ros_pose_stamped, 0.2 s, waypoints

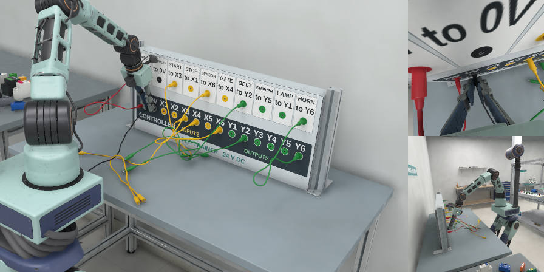R 669 191 135, 42 -3 -91, -7 -100 0, 11. Base. Camera -715 -863 796, 79 46 -41, 52 -85 6
pose: {position: {x: 0.6693, y: 0.1909, z: 0.1345}, orientation: {x: 0.976, y: -0.033, z: 0.215, w: 0.008}}
gripper: {position: 0.0111}
base: {forward: 0.0000, left: 0.0000, turn_left: 0.000}

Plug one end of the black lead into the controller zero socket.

pose: {position: {x: 0.6915, y: 0.1866, z: 0.1385}, orientation: {x: 0.971, y: -0.035, z: 0.237, w: 0.009}}
gripper: {position: 0.0000}
base: {forward: -0.0001, left: 0.0000, turn_left: 0.000}
